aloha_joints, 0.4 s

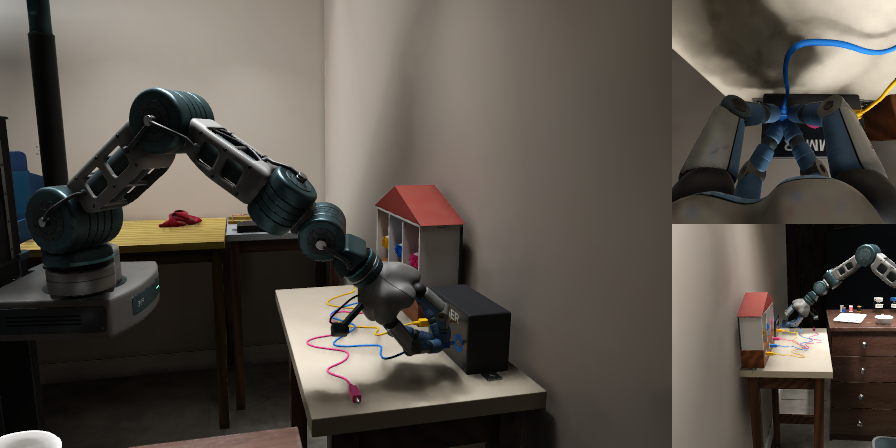R joints 68 -44 46 86 -23 6 -67, 729 -273 61, 71 12 -69, 37 78 51, 7, tips 0 -19 156, 18 0 155, 0 7 157, -11 0 158. Torso joints 535. Base. Camera 515 -1008 371, 7 98 -17, 100 -7 0
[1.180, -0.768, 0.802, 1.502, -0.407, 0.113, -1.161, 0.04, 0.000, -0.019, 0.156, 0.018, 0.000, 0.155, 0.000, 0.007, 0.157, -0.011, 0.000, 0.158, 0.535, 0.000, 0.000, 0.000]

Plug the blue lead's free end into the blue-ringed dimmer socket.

[1.158, -0.752, 0.823, 1.470, -0.402, 0.122, -1.154, 0.00, 0.000, -0.011, 0.152, 0.004, -0.001, 0.148, 0.000, -0.010, 0.146, 0.008, 0.000, 0.146, 0.535, 0.000, 0.000, 0.000]
